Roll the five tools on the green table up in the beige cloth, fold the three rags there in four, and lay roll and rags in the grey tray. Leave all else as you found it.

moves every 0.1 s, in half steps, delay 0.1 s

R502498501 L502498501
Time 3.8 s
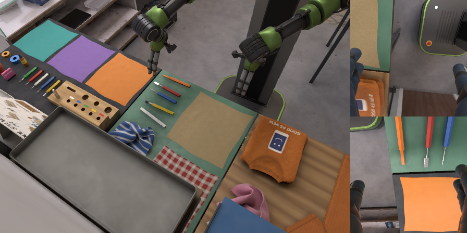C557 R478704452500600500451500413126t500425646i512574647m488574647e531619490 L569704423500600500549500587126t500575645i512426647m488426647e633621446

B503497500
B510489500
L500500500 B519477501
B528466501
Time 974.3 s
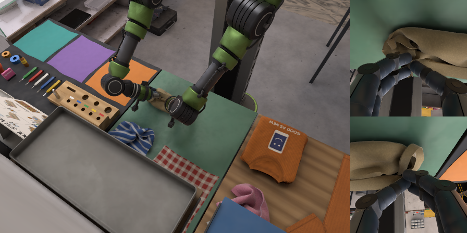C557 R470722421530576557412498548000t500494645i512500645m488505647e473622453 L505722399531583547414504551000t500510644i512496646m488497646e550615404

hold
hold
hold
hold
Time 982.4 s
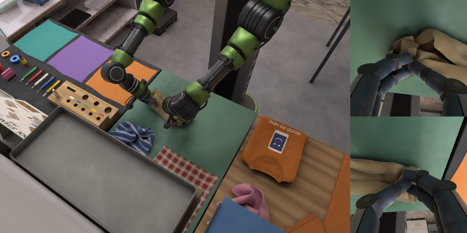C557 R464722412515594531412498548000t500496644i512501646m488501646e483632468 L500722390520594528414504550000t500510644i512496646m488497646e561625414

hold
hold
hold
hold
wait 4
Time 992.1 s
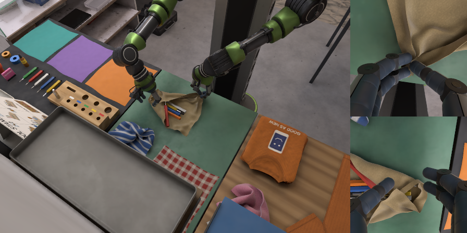C557 R467717407497600498413498549031t500476646i512523647m488524647e496638489 L523726422504600498413504549000t500510644i512496646m488497646e609638450

R536508522489500504500t500507498i500494499m500494499
R533508520489500504500t500502500i500499500m500498500
R525508517488500503500t500509498i500494499m500493499
R518508513489500504500t500511496i500491497m500491497
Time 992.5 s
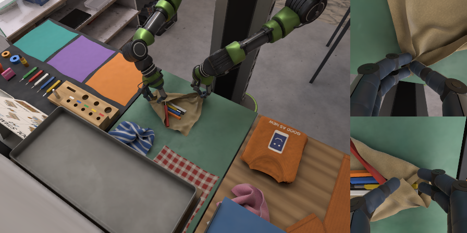C557 R472718411495599491413500549023t500480645i512520646m488520646e501639496 L523726422504600498413504549000t500510644i512496646m488497646e609638450

R512510511492500504500t500501500i500498500m500498500
R508512509496500502500t500496502i500501501m500502501
R507512508i500504502
R505514506
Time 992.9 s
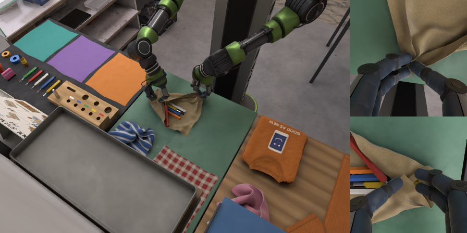C557 R474721412493599488413500549020t500481645i512518646m488518646e502639499 L523726422504600498413504549000t500510644i512496646m488497646e609638450

R502514507
R502514507
R502516504
R503514502
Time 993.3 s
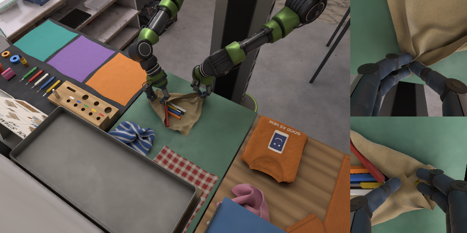C557 R474723413493599488413500549022t500480646i512519647m488519647e502639499 L523726422504600498413504549000t500510644i512496646m488497646e609638450

R502510501
hold
hold
hold
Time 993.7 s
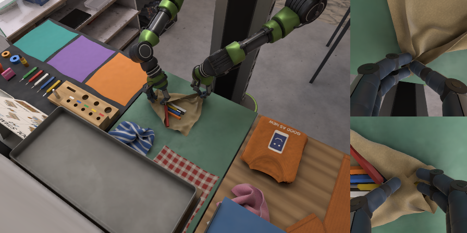C557 R474725413493599488413500549022t500480646i512519647m488519647e502639499 L523726422504600498413504549000t500510644i512496646m488497646e609638450

Rt500504500i500496500m500496500
Rt500505500i500495500m500495500
Rt500505500m500495500
Rt500505500i500495500m500495500
Rt500505500i500495500m500495500
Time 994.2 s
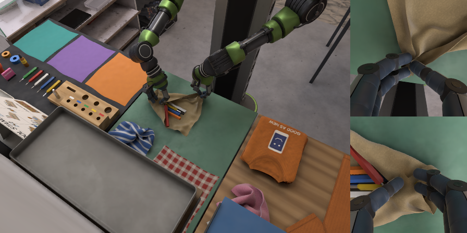C557 R474725413493599488413500549011t500485646i512514647m488514647e502639499 L523726422504600498413504549000t500510644i512496646m488497646e609638450

Rt500505500i500495500m500495500
Rt500505500i500495500m500495500
Rt500505500i500495500m500495500
Rt500505500i500495500m500495500
